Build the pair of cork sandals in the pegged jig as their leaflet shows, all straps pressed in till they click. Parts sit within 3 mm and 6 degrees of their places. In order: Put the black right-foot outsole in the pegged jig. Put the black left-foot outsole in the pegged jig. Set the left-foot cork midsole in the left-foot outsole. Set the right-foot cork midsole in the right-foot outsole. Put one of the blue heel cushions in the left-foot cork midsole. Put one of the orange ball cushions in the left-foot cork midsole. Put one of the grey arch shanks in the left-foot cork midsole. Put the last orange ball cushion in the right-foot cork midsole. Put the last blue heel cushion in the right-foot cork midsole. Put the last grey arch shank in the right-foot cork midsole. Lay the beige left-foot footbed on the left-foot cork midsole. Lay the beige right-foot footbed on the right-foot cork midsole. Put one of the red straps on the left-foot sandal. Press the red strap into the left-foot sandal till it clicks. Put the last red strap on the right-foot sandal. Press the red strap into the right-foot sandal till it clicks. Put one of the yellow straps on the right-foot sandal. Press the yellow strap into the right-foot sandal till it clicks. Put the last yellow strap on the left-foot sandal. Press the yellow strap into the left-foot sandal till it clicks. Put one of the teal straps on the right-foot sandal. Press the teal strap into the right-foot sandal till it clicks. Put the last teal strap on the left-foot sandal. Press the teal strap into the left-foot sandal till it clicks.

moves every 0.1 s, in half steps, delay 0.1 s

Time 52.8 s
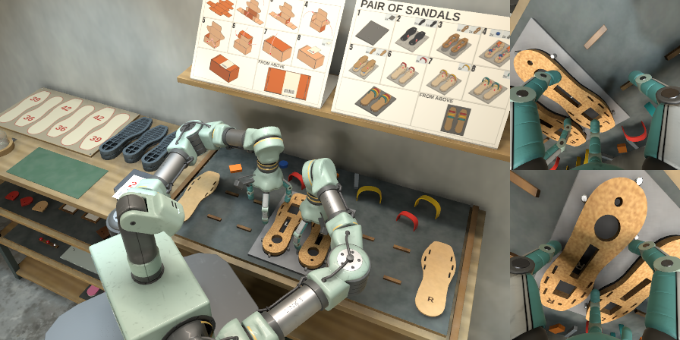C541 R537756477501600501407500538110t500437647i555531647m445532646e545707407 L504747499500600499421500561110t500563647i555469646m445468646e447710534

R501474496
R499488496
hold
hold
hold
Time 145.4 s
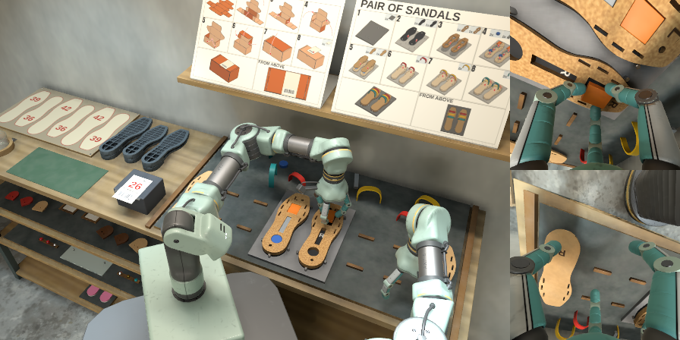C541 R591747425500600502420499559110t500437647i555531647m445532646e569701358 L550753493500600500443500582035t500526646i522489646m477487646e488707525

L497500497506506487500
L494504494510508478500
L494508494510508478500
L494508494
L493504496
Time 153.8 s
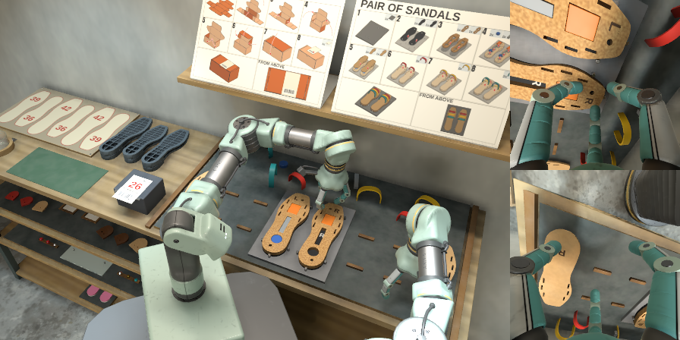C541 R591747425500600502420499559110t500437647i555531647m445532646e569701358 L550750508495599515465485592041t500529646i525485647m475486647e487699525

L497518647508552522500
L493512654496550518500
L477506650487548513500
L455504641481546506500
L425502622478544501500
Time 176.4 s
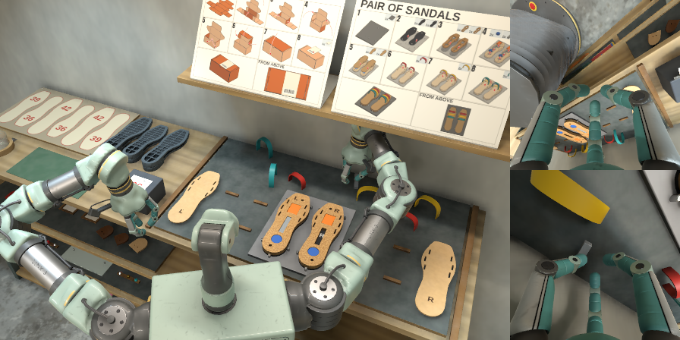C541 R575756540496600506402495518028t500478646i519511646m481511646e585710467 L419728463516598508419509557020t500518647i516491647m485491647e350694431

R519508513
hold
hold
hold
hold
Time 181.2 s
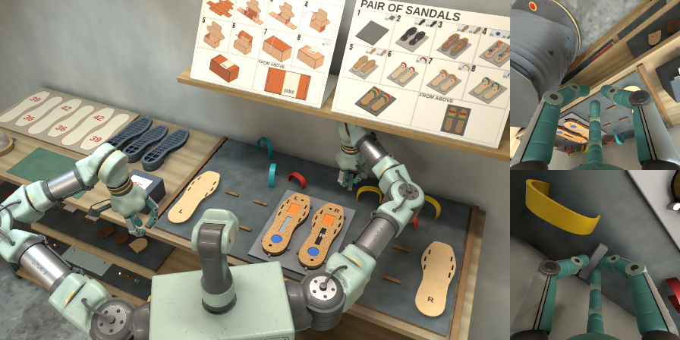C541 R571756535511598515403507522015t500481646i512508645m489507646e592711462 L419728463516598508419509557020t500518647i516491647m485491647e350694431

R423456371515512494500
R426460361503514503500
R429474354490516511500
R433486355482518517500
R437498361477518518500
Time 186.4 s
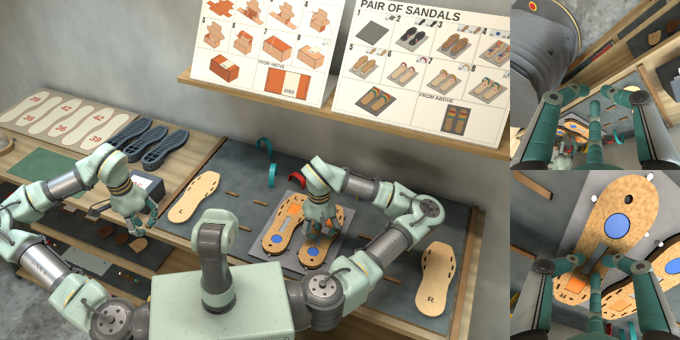C541 R541755478508600504410505543030t500474646i518511645m481512646e600714453 L419728463516598508419509557020t500518647i516491647m485491647e350694431

Ri509504503
Ri509504503
R499496497i509504503
R499490497
R499484497i508503503
R499478497
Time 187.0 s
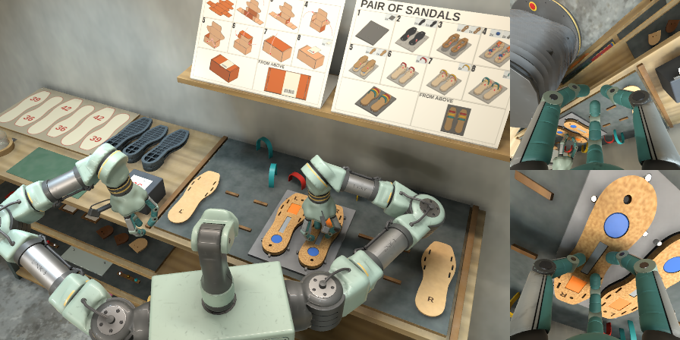C541 R541754477507600503410505543036t500475646i526514647m479513646e600714453 L419728463516598508419509557020t500518647i516491647m485491647e350694431

R499478497i498499500
R501484498i494498499
R501490498i493498498
hold
hold
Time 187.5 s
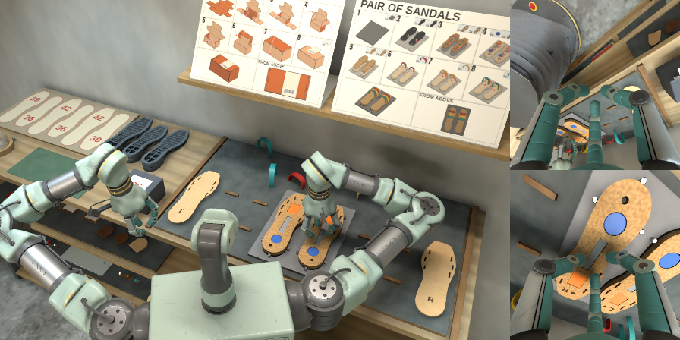C541 R541751477508600504410505543034t500475646i523513647m479513646e600712453 L419728463516598508419509557020t500518647i516491647m485491647e350694431

Ri499499500
L500500500t500504500i504498500m496498500
L506508513t500512500i511493500m489494500
L514520528499498502500t500520500i518489500m482490500
L520526541499498504500t500525500i522487500m477487500
L524528548498498506500t500527500i524486500m475486500
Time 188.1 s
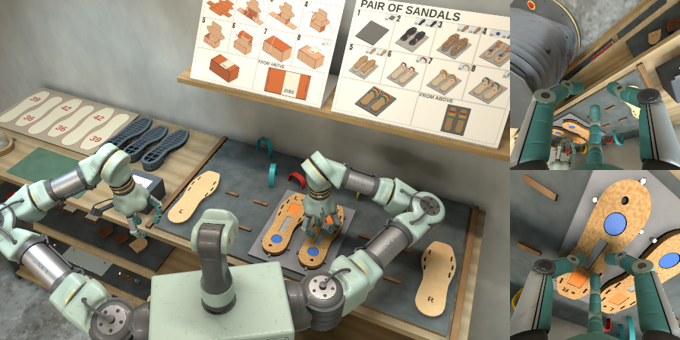C541 R541751477508600504410505543033t500475646i522512647m479513646e600712453 L420730466516598507418509557048t500533647i528484647m473485647e351695432

L525526551498498506500t500527500i525486500m475485500
L526526553t500521500i520489500m480488500
L526524553499498504500
R499498497 L526524553499498504500
L526524553499496504500
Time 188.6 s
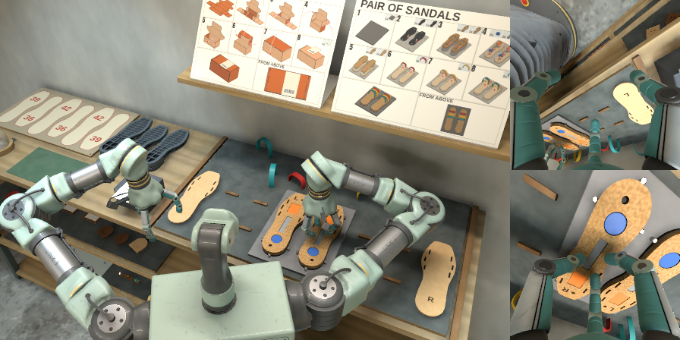C541 R541751478508600504410505543033t500475646i522512647m479513646e600712453 L426736477513599506417507556115t500566647i557468647m443467647e358696441

L526524555499496504500
L526524555499498504500
L526522555498498506500
L526522553498498506500
L526522553
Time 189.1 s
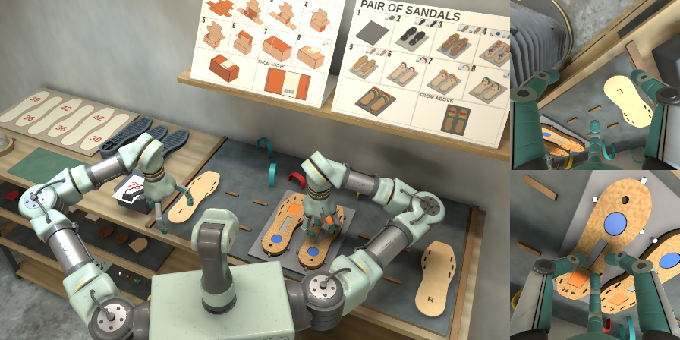C541 R541751478508600504410505543033t500475646i522512647m479513646e600712453 L431742489509600504416506554116t500566647i557467647m442467647e366697449

L526524553499498504500
L525524553499498504500
L524524554498496506500
L526522555
L526522555499498504500
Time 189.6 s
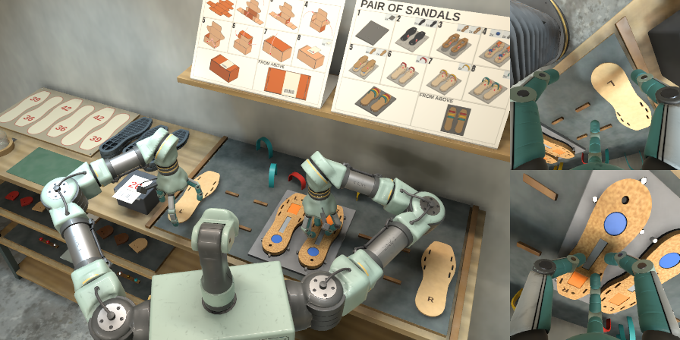C541 R541751478508600504410505543033t500475646i522512647m479513646e600712453 L437747500506600502415504552116t500566647i557467647m442467647e376698457

L526522553499498504500
L525524553499498504500
L525526553498498506500
L525526553
L523526550501498504500
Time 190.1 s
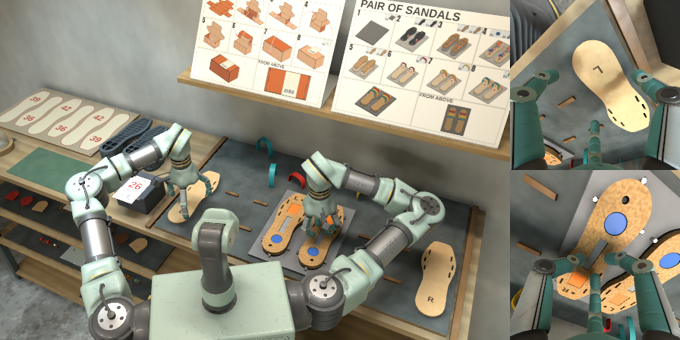C541 R541751478508600504410505543033t500475646i522512647m479513646e600712453 L442753512502600500414502551116t500566647i557467647m442467647e388700463

L521526543501498504500
L516522535
L508514520499498502500
hold
L500500500
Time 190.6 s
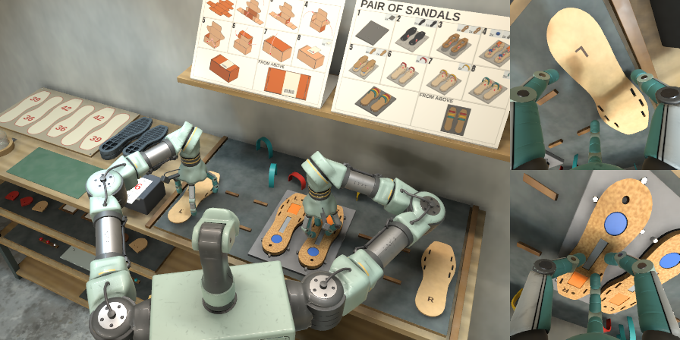C541 R541751478508600504410505543033t500475646i522512647m479513646e600712453 L446758520500600500413500550116t500566647i557467647m442467647e399702467

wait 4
L497498497
L495498496
hold
hold
hold
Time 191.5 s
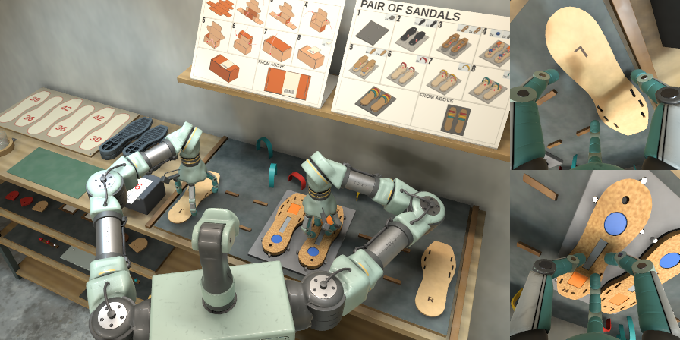C541 R541751478508600504410505543033t500475646i522512647m479513646e600712453 L446758520500600500413500550116t500566647i557467647m442467647e399702467

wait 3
L497506497
L495516496
L495522496503500499500
L497520497
L497512497
hold
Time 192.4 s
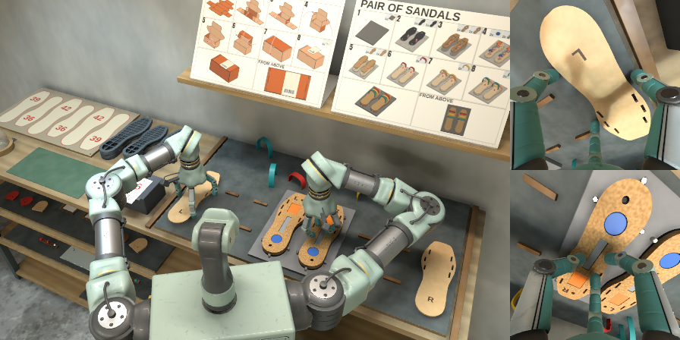C541 R541751478508600504410505543033t500475646i522512647m479513646e600712453 L445761520500600501413500550116t500566647i557467647m442467647e398704467

hold
hold
Lt500490500i494503500m506504500
Lt500487500i491505500m509505500
Li491506500m509505500
Lt500505500i490506500m510506500
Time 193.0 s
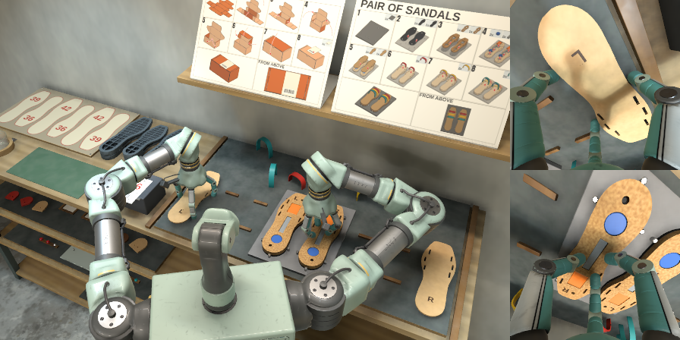C541 R541751477508600504410505543033t500475646i522512647m479513646e600712453 L445762520500600500413500550107t500559647i555468647m446469647e398705467

Li490507500m509506500
Li490507500m509507500
Li490506500m504503499
Li495503500m504503499
Li495503500m502502500
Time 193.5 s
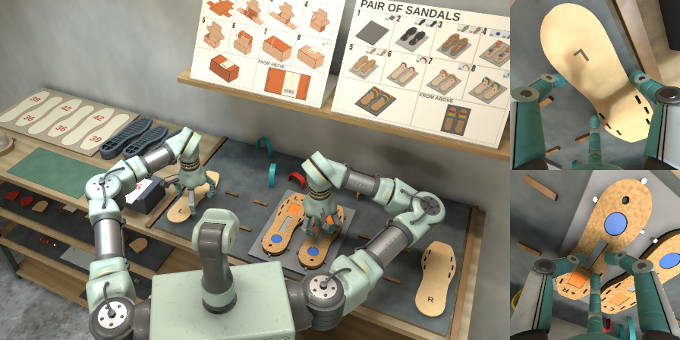C541 R541751477508600504410505543033t500475646i522512647m479513646e600712453 L445762520500600500413500550094t500564647i546474646m458475646e398705467

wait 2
Li496503500
Lt500493500i498501501m502501500
Lt500489500i493504500m506504499
Lt500486499i489507499m511506498
Lt500487500i487508499m511508498
Lt500486499i486509498m510508498
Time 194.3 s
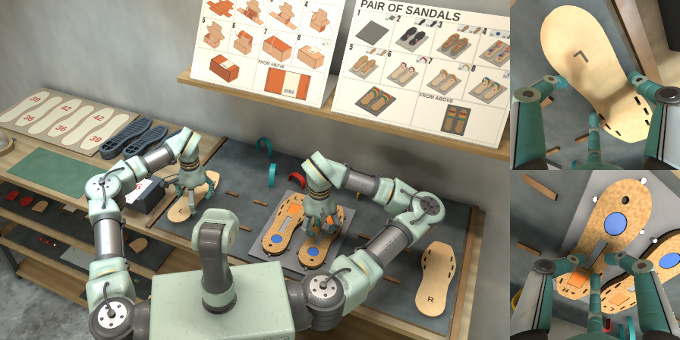C541 R541751478508600504410505543033t500475646i522512647m479513646e600712453 L445762520500600500413500550084t500560647i542474646m465477646e398705467

hold
Lt500487500
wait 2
R499486497501500503500 L499488496
R499476497503500505500 L501476492
R499468497504500508500 L504460482503500499500
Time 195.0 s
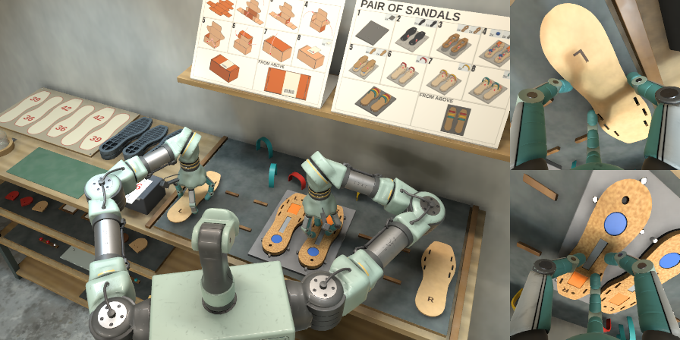C541 R541751478507600504410505543033t500475646i522512647m479513646e600712453 L445762520500600501413500550077t500559646i535476646m469477645e397705467

R499468497503500509500 L506448470503500497500
L507436460
R499486497 L507430454504500495500
R499494497502500501500 L509432454504500495500
L508438456504500495500
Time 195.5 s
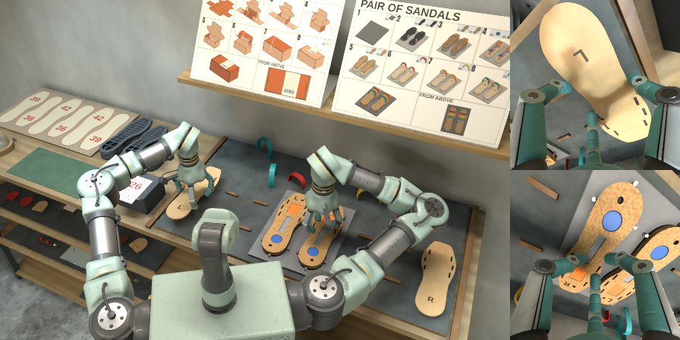C541 R541746477502600505410500543033t500475646i522512647m479513646e601711452 L447752515502600502413500550076t500559646i533476645m469477645e394699465

L506452464
L503462473
L501478484501500498500
hold
hold
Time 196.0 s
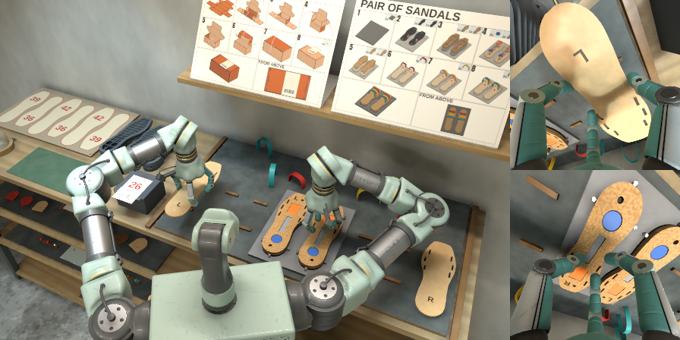C541 R541746477502600506410499543033t500475646i522512647m479513646e601711451 L448742508504600504413501550076t500559646i533476645m469477645e391694463

hold
hold
B500499492
B499498478
R501498498 B498497460
B497495446
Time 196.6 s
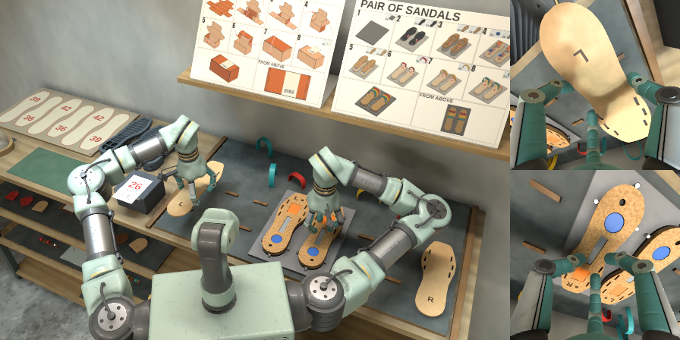C541 R543746476503600506411500545033t500475646i522512647m479513646e603711449 L451742509505600504414502552076t500559646i533476645m469477645e393694465

B497494435
B497493427
L499496497 B497493423
B496493424
B496494430
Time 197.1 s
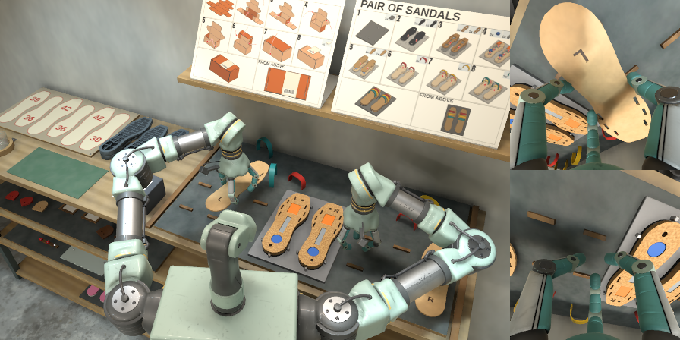C541 R567746458504600505423499564033t500475646i522512647m479513646e619711417 L485742510506600503428502570076t500559646i533476645m469477645e417694480

B497495440
B498496453
B499497468
B499499484
B500499489
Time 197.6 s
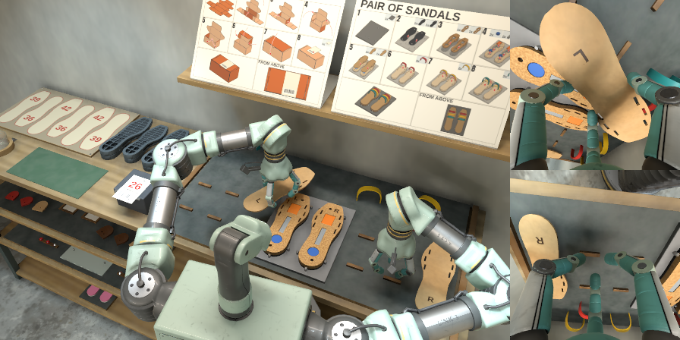C541 R583746438504600505437499577033t500475646i522512647m479512646e627711389 L513742505506600502443502582076t500559646i533476645m469477645e441694489

B500498480
B500496463
B500495447
B500493436
B500493428
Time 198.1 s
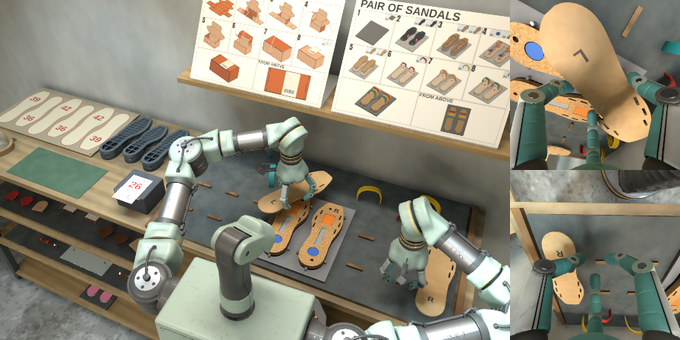C541 R590746428505600504444500583033t500475646i522512647m479512646e629711374 L526742501506600501451502587076t500559646i533476645m469477645e453694492

B500492424
B500493424
B499493429
B499494438
B500495451
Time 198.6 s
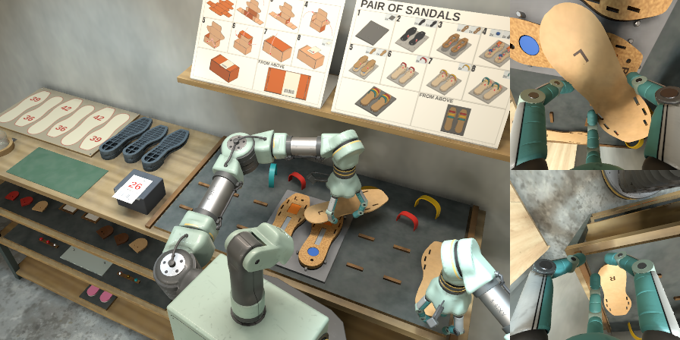C541 R604746397506600503467499594033t500475646i522512647m479512646e627711336 L561742485506600500475502597076t500559646i533476645m469477645e487694494

B500497466
B500498483
hold
hold
hold
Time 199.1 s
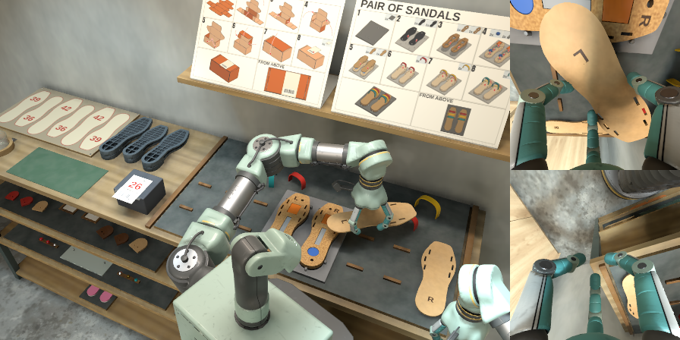C541 R607746384506600502477499597033t500475646i522512647m479512646e624711320 L573742475506600499485502599076t500559646i533476645m469477645e501694493

hold
hold
hold
hold
hold
R497500516500492500500t500491500i507504500m492504500 L482500504500494500500
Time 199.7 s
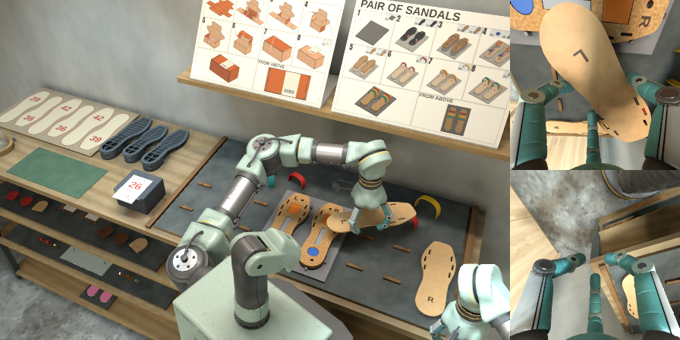C541 R607746384506600502477499597033t500475646i522512647m479512646e624711320 L573742475506600499485502599076t500559646i533476645m469477645e501694493

R497504533500484500500t500483500i515508500m485508500 L463504509500486500500
R497508552497476501500t500476500i521512500m478512500 L441508514499476502500
R498510563497472501500t500474500i524514500m476514500 L425512517497468501500
R499510567497470501500t500473500i524514500m475514500 L406512521497460503500
R499508567498468499500 L391514522497454503500
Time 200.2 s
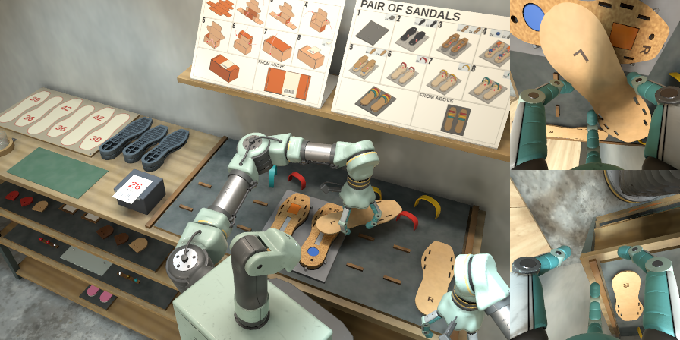C541 R607748392505600501464500593086t500448647i544525647m456525647e625711327 L564744478506600499471502596076t500559646i533476645m469477645e495695496

R499508565500468500500i510506499 L373514527498448506500
R499506565500466500500 L361516529498442506500
R501508566499468502500 L358518533499440504500
R500508568497466501500 L361518529499440504500
R502508568497468501500 L375518527499446504500
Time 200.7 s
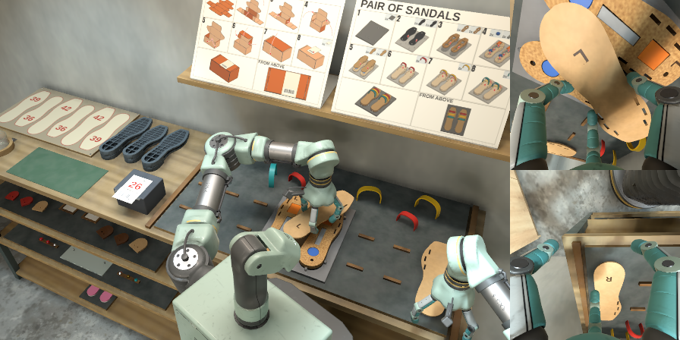C541 R608750406503600501444501583117t500433647i558533647m443533647e626711340 L537748484503600500437502577076t500559646i533476645m469477645e472700504

R503508566499466502500 L389516524498452506500
R506508565499468502500 L407516519499462504500
R506508563500466500500 L423516514501468504500
R506508565500468500500 L442516510501478503500
R506508565500466500500 L460514507501484503500
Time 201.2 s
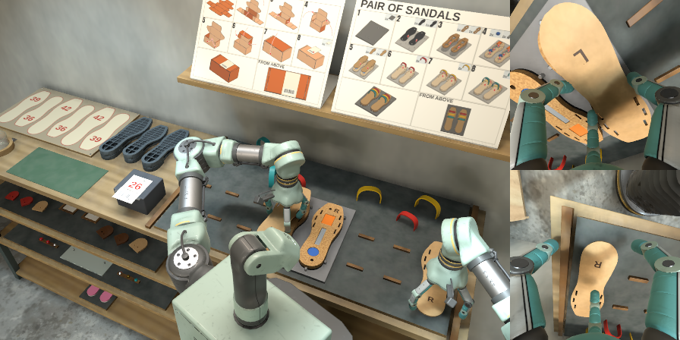C541 R609752420502600500425501566117t500433647i558533647m443533647e625709353 L516752489501600500416501554076t500559646i533476645m469477645e450705506

R506510565499468502500 L475508504
R506510563499466502500
R507512561499468502500 L496498499500498500500
R506514559502470501500
R505516548502476501500
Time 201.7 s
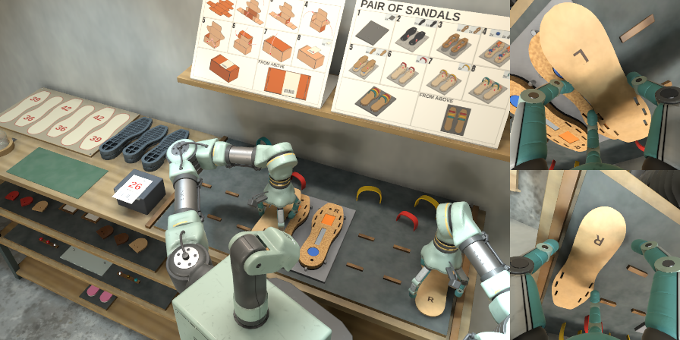C541 R610755434500600500412501547117t500433647i558533647m443533647e623708365 L512754490500600500413500549076t500559646i533476645m469477645e445707506

R505516535500482500500
R502510520500488500500
R502506507
hold
hold
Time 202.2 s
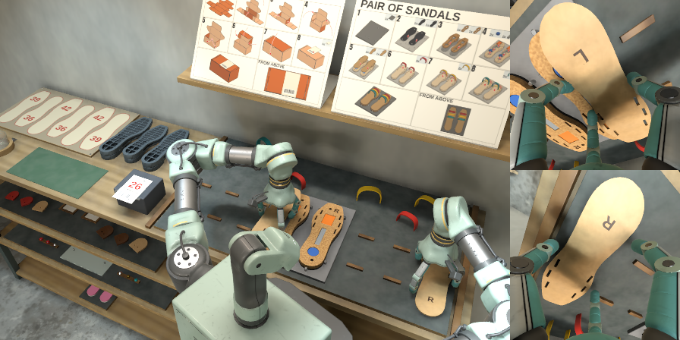C541 R611758441500600500407500537117t500433647i558533647m443533647e621709371 L512754490500600500413500549076t500559646i533476645m469477645e445707506

hold
hold
hold
L501496496
R499496496 L503496497
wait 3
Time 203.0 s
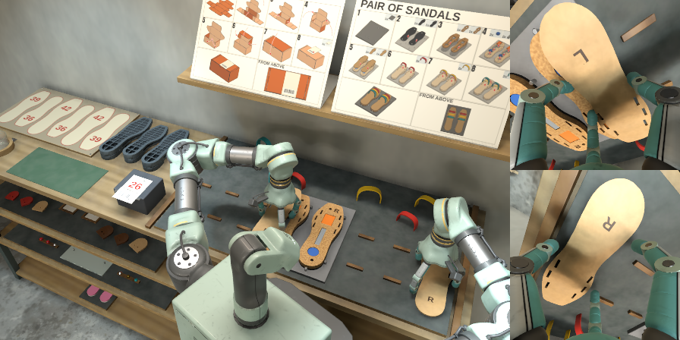C541 R611758440500600500407500537117t500433647i558533647m443533647e621709371 L513753490500600500413500549076t500559646i533476645m469477645e445707506

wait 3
L511500491
R501500498 L522500484
R501508496 L533502477503498499500
R502516494 L535502478
R500520494 L530504480
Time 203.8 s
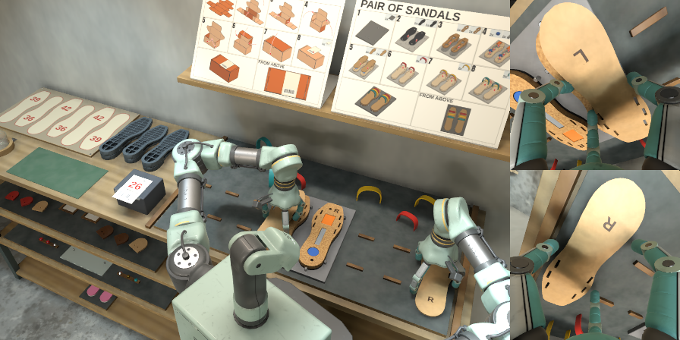C541 R611759440500600500407500537117t500433647i558533647m443533647e621709371 L516754488501600501413500549076t500559646i533476645m469477645e449707506

R499518496 L522504484501498498500
L514506490
R499502497 L506506496
L499506497
L494502498
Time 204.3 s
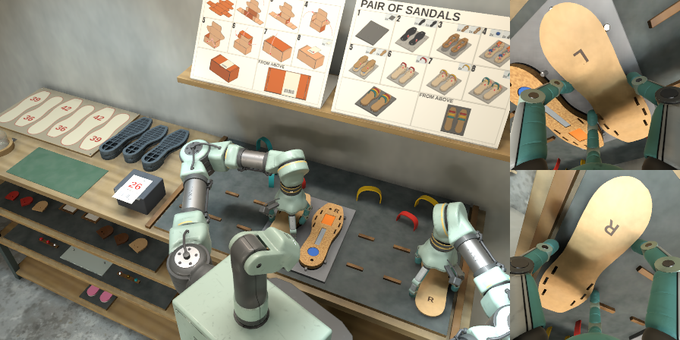C541 R611762440500600500407500537117t500433647i558533647m443533647e621712370 L520756486501600501412501548076t500559646i533476645m469477645e454708507

R499498497 L494500498
L497500501
hold
L502500501
L501500498
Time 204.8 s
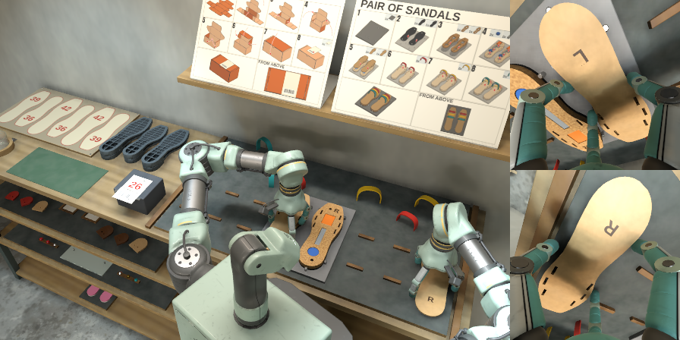C541 R611762440500600500407500537117t500433647i558533647m443533647e621712370 L520756486501600501412501548076t500559646i533476645m469477645e453709507

hold
L499500496
hold
hold
L499498497
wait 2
Rt500510500i492496500m507496500 Lt500489500i499504500m503505499
Rt500513500i489494500m510494500 Lt500495501i508499502m493499502
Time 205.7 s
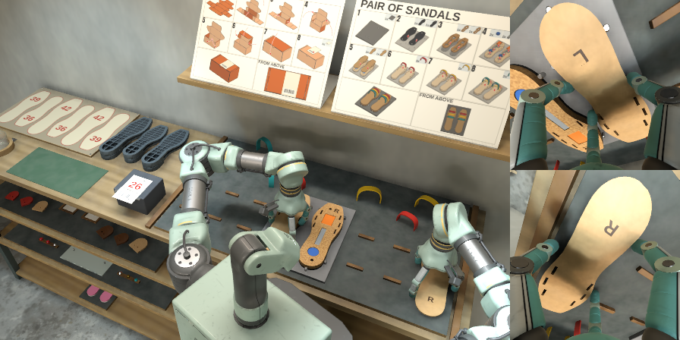C541 R611762440500600500407500537117t500433647i558533647m443533647e621712370 L520757486501600501412501548076t500559646i533476645m469477645e453709507

Ri489494500m510494500 Lt500501501i518494502m481493502
Rt500496500i490494500m510494500 Lt500504500i520492501m478491501
Ri500498500m501499500 Lt500504500i519493499m478492499
Rt500499500i497496500m503497500 Li511497499m483495498
Rt500506500i494495500m506496500 Li504500499m494499499
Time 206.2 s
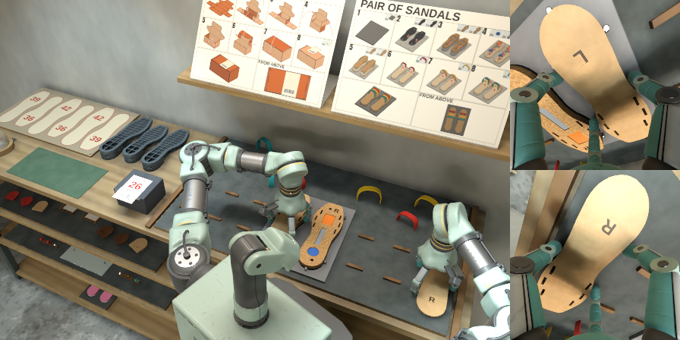C541 R611762440500600500407500537098t500437647i546527647m454527647e621712370 L520757486501600501412501548108t500563647i553468647m447468647e453709507

Rt500514500i486492499m513492499 Li500501500m500501500
Lm503502500
Rt500515499i488492498m511492498 Li499500500
Rm508493498
Rm506494499 Lm501500500
